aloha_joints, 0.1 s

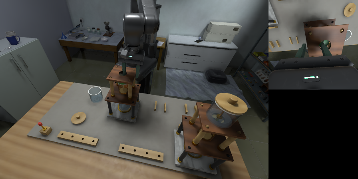R joints -41 22 91 -2 66 19, 430 229 300, 3 -2 -100, 38 -92 2, 52. Torso joints 473. Base. Camera 837 521 655, -62 -41 -67, -57 82 2
[-0.718, 0.382, 1.596, -0.031, 1.153, 0.335, 0.48, 0.473, 0.000, 0.000, 0.000]

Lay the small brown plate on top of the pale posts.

[-0.686, 0.373, 1.569, -0.001, 1.196, 0.291, 0.48, 0.473, 0.000, 0.000, 0.000]
